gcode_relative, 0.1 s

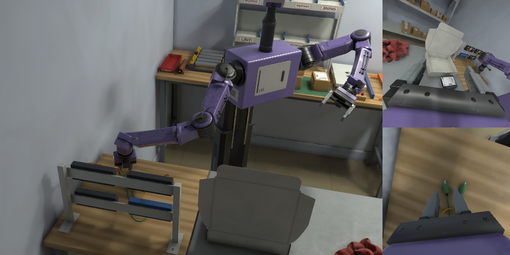R 29 -721 58, -29 8 -95, 24 97 0, 35. L 460 53 397, 31 -92 -25, -87 -38 32, 94. Base. Camera 1415 -1247 1222, -72 45 -53, 51 86 4

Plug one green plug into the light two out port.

T1 G91 G1 X-1.8 Y-0.3 Z-4.6 A0.0 B0.0 C-1.1 S34.5
